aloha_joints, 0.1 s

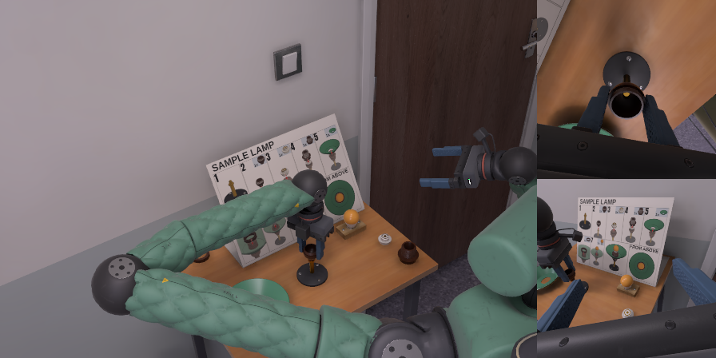R joints 50 22 -26 143 -126 83 19, 568 15 274, 54 79 -29, 84 -54 9, 110. L joints -45 109 52 137 -77 84 -162, 514 335 92, 0 0 -100, -67 -75 0, 42. Torso joints 471. Camera -622 494 1220, 79 -5 -61, -11 -99 -7
[-0.783, 1.898, 0.906, 2.387, -1.352, 1.470, -2.819, 0.38, 0.871, 0.376, -0.454, 2.490, -2.203, 1.451, 0.333, 1.00, 0.471]

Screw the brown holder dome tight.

[-0.791, 1.896, 0.915, 2.386, -1.353, 1.473, -2.879, 0.29, 0.872, 0.375, -0.454, 2.489, -2.203, 1.451, 0.333, 1.00, 0.471]
